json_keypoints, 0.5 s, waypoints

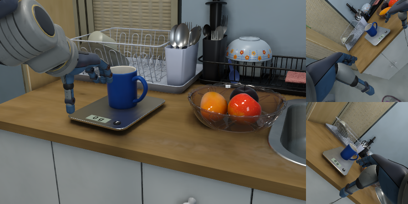R 764 -154 128, 33 9 -94, 94 -3 33, 81, tips 13 -10 103, 17 85 105, 3 89 105, -11 90 102. L 641 93 244, 0 0 -100, -100 0 0, 81, tips 13 10 103, 18 -89 104, 3 -89 105, -11 -90 102. Camera 259 -536 340, 85 40 -35, 42 -91 -1
{"right": {"points": [723.8, -164.2, 240.3, 716.5, -152.3, 110.9, 811.3, -155.2, 144.4], "thumb": [12.8, -10.5, 103.3], "index": [17.4, 85.2, 105.5], "middle": [3.4, 89.2, 105.3], "ring": [-10.6, 89.7, 101.9]}, "left": {"points": [641.0, 92.6, 363.8, 590.5, 92.7, 243.9, 691.1, 92.6, 243.7], "thumb": [12.6, 10.3, 103.3], "index": [17.8, -89.0, 104.3], "middle": [3.4, -89.5, 105.3], "ring": [-10.6, -90.1, 102.1]}}

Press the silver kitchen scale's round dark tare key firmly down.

{"done": true}
